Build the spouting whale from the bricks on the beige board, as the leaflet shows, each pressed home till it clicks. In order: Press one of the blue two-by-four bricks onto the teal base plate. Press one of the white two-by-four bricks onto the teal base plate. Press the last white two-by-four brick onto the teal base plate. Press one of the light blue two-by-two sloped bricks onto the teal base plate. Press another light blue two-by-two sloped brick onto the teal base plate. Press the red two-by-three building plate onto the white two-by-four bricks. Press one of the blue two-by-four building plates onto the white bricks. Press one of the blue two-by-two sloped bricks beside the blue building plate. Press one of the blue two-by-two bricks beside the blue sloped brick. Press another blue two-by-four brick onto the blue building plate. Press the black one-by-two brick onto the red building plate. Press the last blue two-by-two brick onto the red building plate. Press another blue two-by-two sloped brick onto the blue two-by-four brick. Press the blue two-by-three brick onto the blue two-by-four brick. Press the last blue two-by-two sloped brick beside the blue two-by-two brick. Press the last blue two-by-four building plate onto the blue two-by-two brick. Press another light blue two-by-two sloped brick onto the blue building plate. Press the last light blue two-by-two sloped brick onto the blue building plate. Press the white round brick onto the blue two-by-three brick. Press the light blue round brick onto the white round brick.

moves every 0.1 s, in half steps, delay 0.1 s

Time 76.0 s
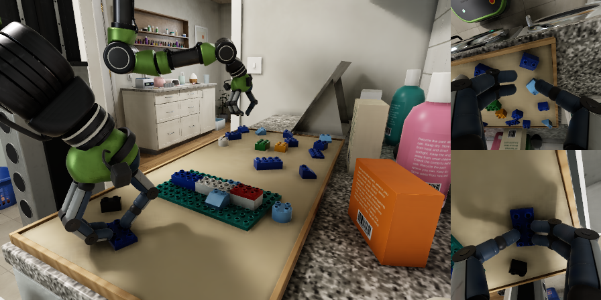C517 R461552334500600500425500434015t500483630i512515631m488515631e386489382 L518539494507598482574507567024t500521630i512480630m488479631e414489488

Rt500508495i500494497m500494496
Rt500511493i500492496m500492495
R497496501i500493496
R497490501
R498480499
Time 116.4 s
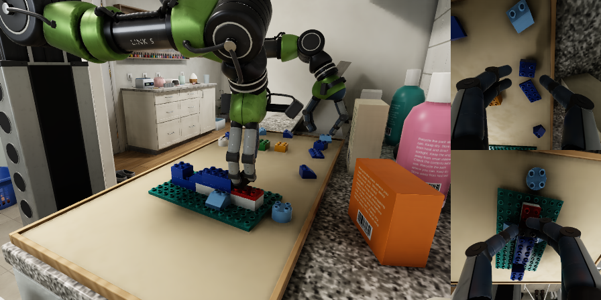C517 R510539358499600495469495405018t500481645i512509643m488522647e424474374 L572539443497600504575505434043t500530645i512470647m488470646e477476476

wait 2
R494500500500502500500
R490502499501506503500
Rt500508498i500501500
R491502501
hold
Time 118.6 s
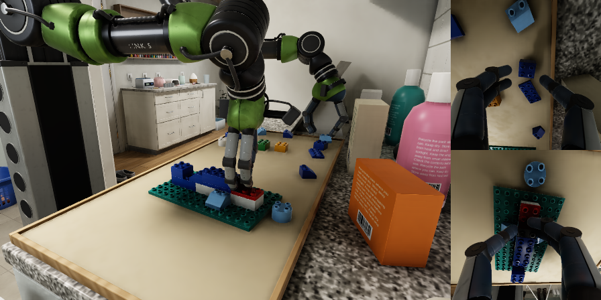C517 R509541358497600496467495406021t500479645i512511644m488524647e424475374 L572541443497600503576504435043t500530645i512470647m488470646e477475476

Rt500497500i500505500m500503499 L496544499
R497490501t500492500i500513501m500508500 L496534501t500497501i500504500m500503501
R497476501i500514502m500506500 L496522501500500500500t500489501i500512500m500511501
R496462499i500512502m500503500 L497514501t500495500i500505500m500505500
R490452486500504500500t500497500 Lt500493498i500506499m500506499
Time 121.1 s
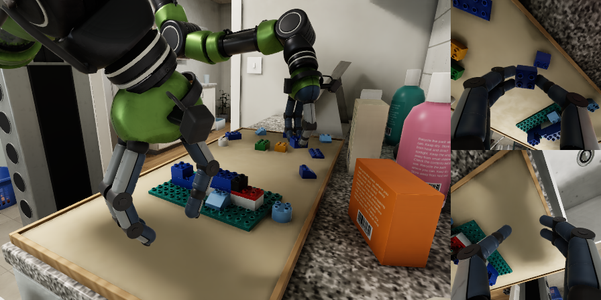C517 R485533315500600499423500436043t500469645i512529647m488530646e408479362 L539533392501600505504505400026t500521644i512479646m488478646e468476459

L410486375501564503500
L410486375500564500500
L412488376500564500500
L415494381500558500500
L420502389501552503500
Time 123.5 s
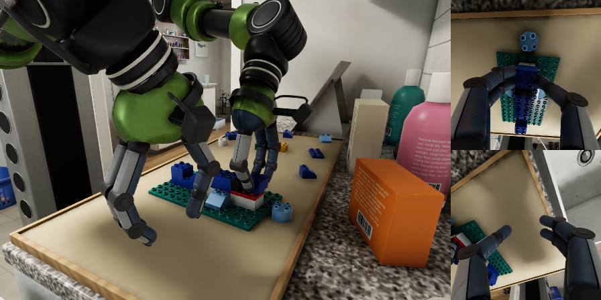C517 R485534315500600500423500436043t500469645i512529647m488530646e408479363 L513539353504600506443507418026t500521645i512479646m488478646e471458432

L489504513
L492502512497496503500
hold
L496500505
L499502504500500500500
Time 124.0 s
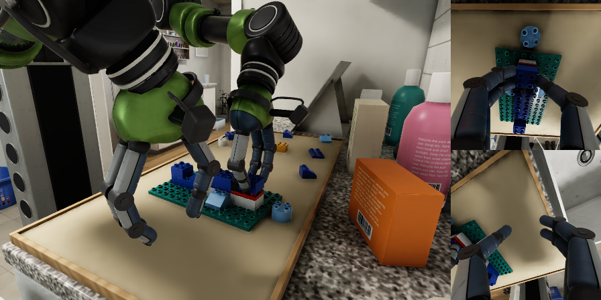C517 R485533315500600500423500436043t500469645i512529647m488530646e408479363 L512539355502600503446504416026t500521645i512479646m488478646e469461435

L499504504
L499508504503500499500
L499510504505500498500
L497512503506500496500
L499516504
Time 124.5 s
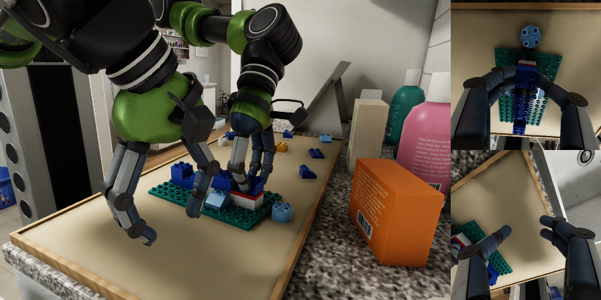C517 R485533315500600499423500436043t500469645i512529647m488530646e408479363 L512540354503600505446506416025t500521645i512479646m488478646e470459433

L499518504497500501500
L501514504492500506500
hold
L498512506494500504500
hold
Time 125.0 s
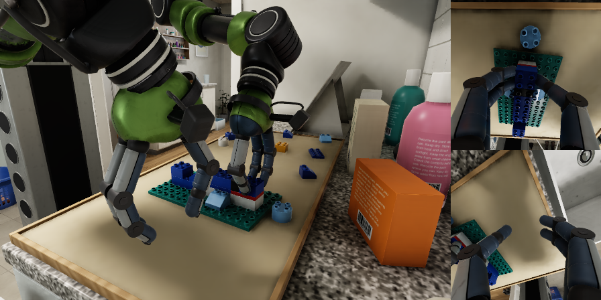C517 R485533315500600499423500436043t500469645i512529647m488530646e408479362 L512541354502600502446503416025t500521644i512479646m488478646e471459434

hold
hold
L498506506t500485495i500515495m500513496
L498500506t500495499i500505499m500505499
L498498506t500501500i500499500m500499500
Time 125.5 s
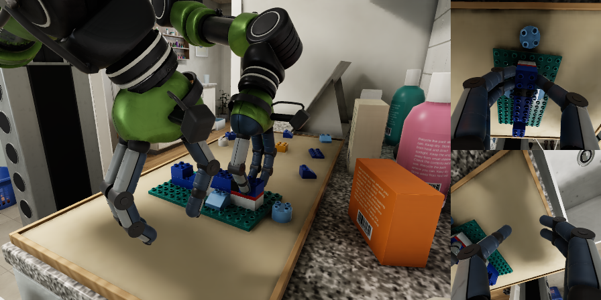C517 R485533315500600499423500436043t500469645i512529647m488530646e408479362 L512541354501600502446502416026t500522645i512479646m488478646e471460434

L499498504t500502500i500498500m500498500
L499496504t500503500i500497500m500497500
L497492503t500503500i500496500m500496500
L496476505t500506500i500494500m500495500
L497462508498500499500
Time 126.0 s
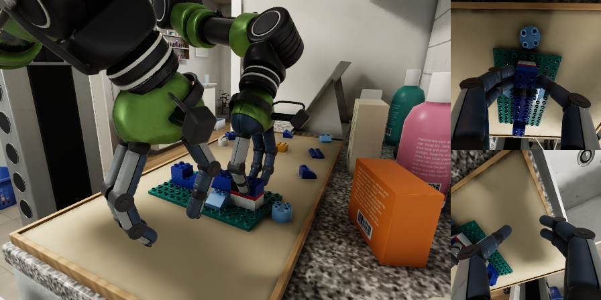C517 R486534315500600500423500436043t500469645i512529647m488530646e408479363 L512540354501600502446502416036t500527645i512473646m488473646e470461435

L506450519497504497500
L512448538495510496500
L524456572494524494500m500499500
L532470602491538488500
L541484625490554481500
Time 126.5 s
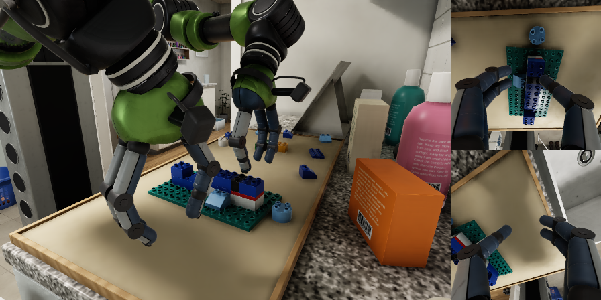C517 R485534315500600500423500436043t500469645i512529647m488530646e408479363 L515531363505600498437501422042t500530645i512470646m488471646e467469444

L543494632488566475500
L543500632488576468500
L542504629492580463500
L540508626496582456500
L539508624502582452500
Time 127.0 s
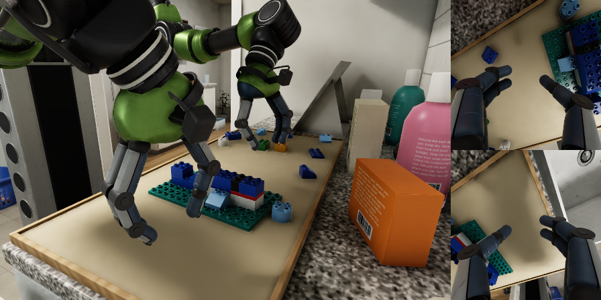C517 R486533315500600500423500436043t500469645i512529647m488530646e408479363 L524531388522596484409514461043t500530645i512470646m488470646e462479461

L539508624507580450500
L539508624512580449500
L541508625518578449500
L541508625526578450500
L541508625534576452500
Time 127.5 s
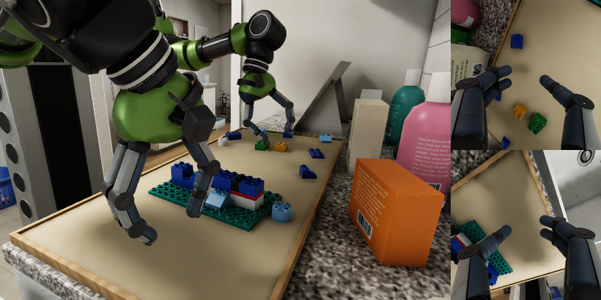C517 R485533315500600500423500436043t500469645i512529647m488530646e408479362 L532532413543586473413547514043t500530645i512470646m488470646e452486473

L542508623541574457500
L544508623546574465500
L544506623552574474500
L544506621557574484500
L546506622558574493500
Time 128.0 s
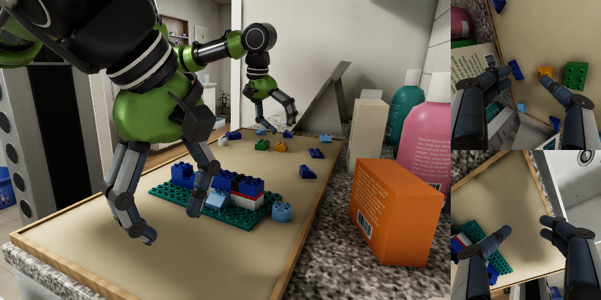C517 R486533315500600500423500436043t500469645i512529647m488530646e408479362 L541534437548584474447551567043t500530645i512470646m488470646e447488479

L546506622558574503500
L548506623557574512500
L548506623552570520500
L548506623544564526500
L544510615533552526500
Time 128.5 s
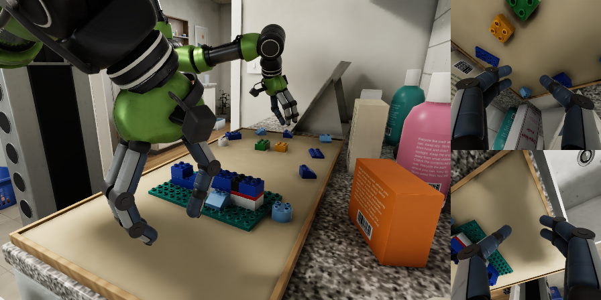C517 R486533315500600499423500436043t500469645i512529647m488530646e408479362 L550535461530594486486519597043t500530645i512470646m488470646e454486480

L538512602524540523500
L530514578516526516500
L519514553509514510500
L511508529
hold
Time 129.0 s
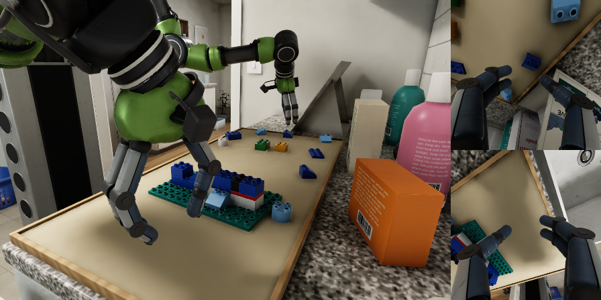C517 R486533315500600499423500436043t500469645i512529647m488530646e408479363 L556538477516598492503508600043t500530645i512470646m488470646e461484482

hold
L497500501500500500500
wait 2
L500508500498500499500
L503520499
L503536499498498499500
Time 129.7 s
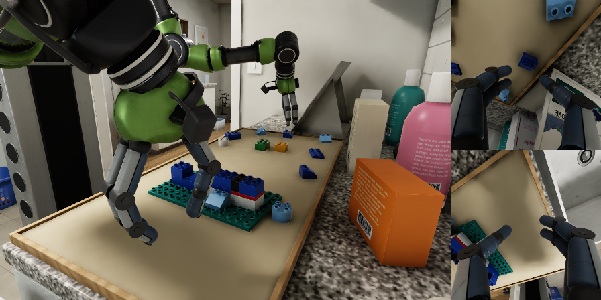C517 R486533315500600499423500436043t500469645i512529647m488530646e408479362 L556539477516598492504508600043t500530645i512470646m488470646e461484482

L500546500
L498546499
L497536501498500499500t500497500i500503500m500504500
L498524499t500489500i500511500m500511500
L497514501i500511500m500511500
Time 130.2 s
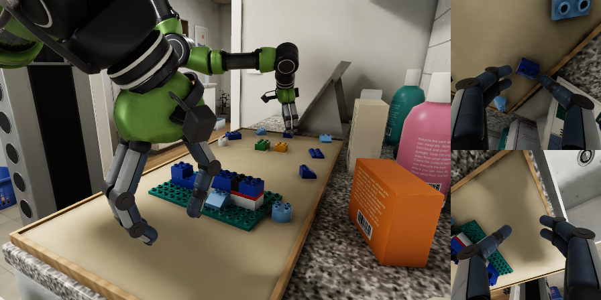C517 R486533315500600499423500436043t500469645i512529647m488530646e408479362 L556548477516598491503509600039t500529645i512472646m488472646e462484482

Lt500495499i500504499m500504499
Lt500489496i500509497m500508497
Lt500481492i500516495m500513495
Lt500481491i500517494m500513495
Lt500482493i500521493m500510497
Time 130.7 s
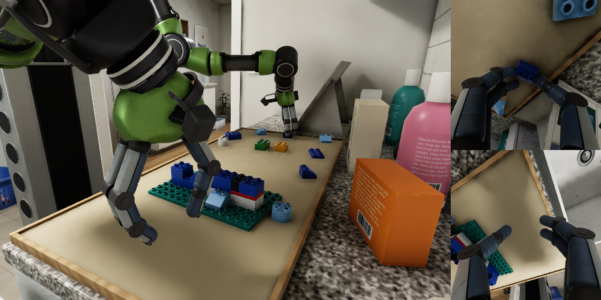C517 R486533315500600499423500436043t500469645i512529647m488530646e408479362 L556549477516598491503509600018t500518643i512476646m488488643e462484482

Li500523492
Lt500485495i500524492
L498496499i500525492
L498482499
L497466497
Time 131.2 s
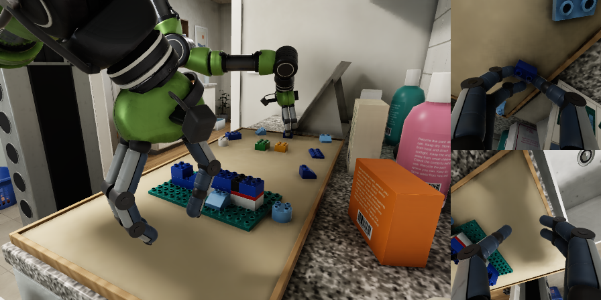C517 R486533315500600499423500436043t500469645i512529647m488530646e408479362 L556549477516598491503509600014t500516643i512475647m488495641e462484482

L490450486499496496500t500487496i500524492m500499501
L480442467497488490500t500489496i500521493m500498501
L460446439488474481500t500490496i500520493
L444456417480458474500t500492497i500519494m500497501
L434468403466444469500i500520493m500497501
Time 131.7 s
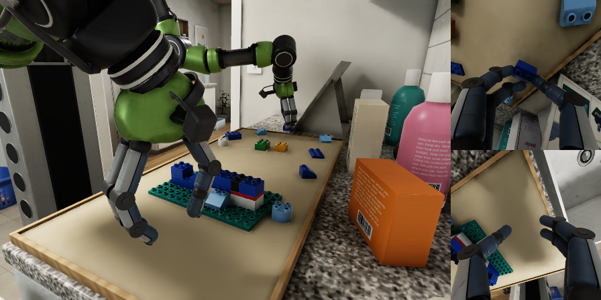C517 R486533315500600499423500436043t500469645i512529647m488530646e408479363 L553539471523597489495512599015t500516643i512475647m488493642e455486482

L434476398458434468500t500493498
L434482398450428474500t500491498i500521494m500500501
L436486399443426482500t500489496i500521493m500501500
L438490400439424493500t500488496m500502500
L438490400437424503500i500517495m500501500
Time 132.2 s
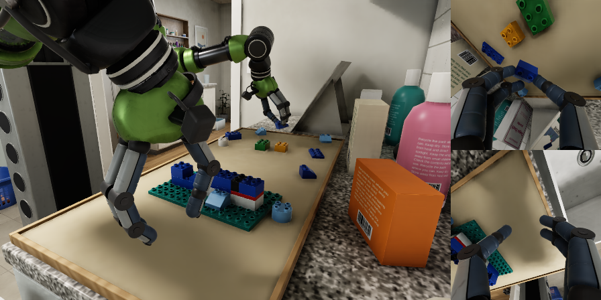C517 R485533315500600499423500436043t500469645i512529647m488530646e408479362 L541535450549585479458544579017t500518644i512477647m488492643e442489483

L438490400440424515500t500489497m500500501
L438488400443424524500t500491497i500516495m500498501
L438488398448424535500t500492498
L441488397453424543500t500494498i500514496m500497501
L441486397461424550500t500495499m500497501
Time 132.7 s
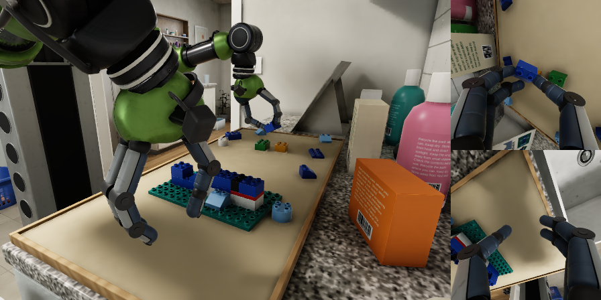C517 R486533315500600499423500436043t500469645i512529647m488530646e408479362 L529532429553581475423558525017t500518645i512476647m488491644e440489482

L443486395470422555500t500495499i500513497m500497501
L443486395478422558500t500495499
L443486395485420560500i500511496m500498500
L443486395494420559500t500495499i500511497m500498501
L443484395501418558500t500496499i500510497m500498501
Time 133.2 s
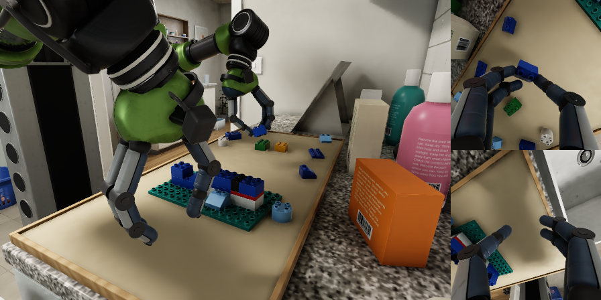C517 R486533315500600499423500436043t500469645i512529647m488530646e408479362 L518530408532593483409526469020t500520646i512477647m488488644e448487474

L442484393509418554500
L442486393516418550500i500509497m500499500
L441486390523420544500m500499500
L440488388525422536500t500496498
L436492386526428528500t500495498i500510497
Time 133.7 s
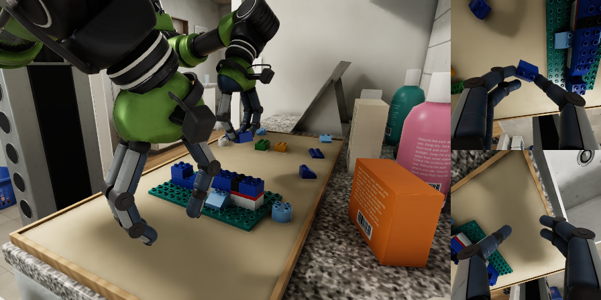C517 R486533315500600499423500436043t500469645i512529647m488530646e408479363 L506528387502600502435503424022t500521646i512478647m488486645e457481459

L435498388523438519500t500494498m500501500
L443510404519454513500t500491497i500512497m500503499
L452520424513468507500t500489496i500513496m500504498
L470530453m500503499
L485532478t500490497i500514496
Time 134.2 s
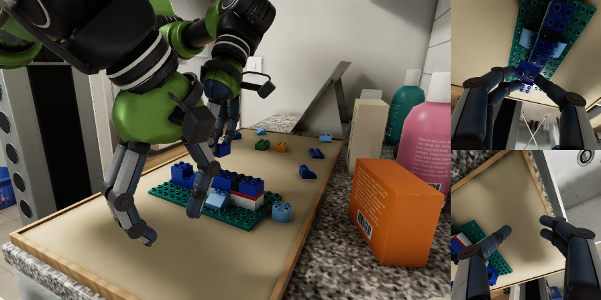C517 R485534315500600500423500436043t500469645i512529647m488530646e408479363 L495530367487598515466510407019t500520645i512478647m488488644e459474445

L496524494i500515495m500501500
hold
hold
Lt500491497i500513496
hold
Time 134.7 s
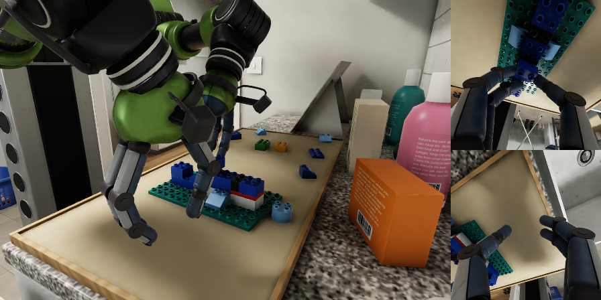C517 R485534315500600500423500436043t500469645i512529647m488530646e408479363 L494534365487598515468510406019t500519645i512477647m488490644e458473445

Lt500492498m500499500
L499498504498494499500t500493498
L501500503496486501500
L503502503496482501500
L503504503
L499504504
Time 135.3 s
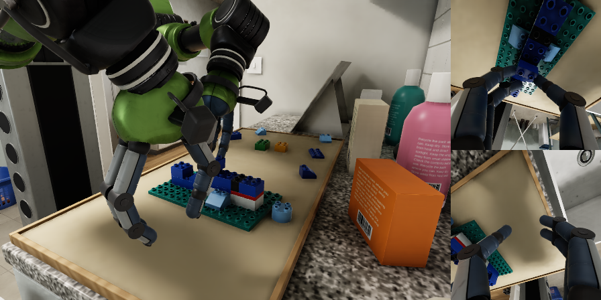C517 R485534315500600500423500436043t500469645i512529647m488530646e408479363 L495534365485598512475508404019t500520645i512477647m488489644e458475446

L497504503498498499500
hold
L497502503
L497504503
L499508504
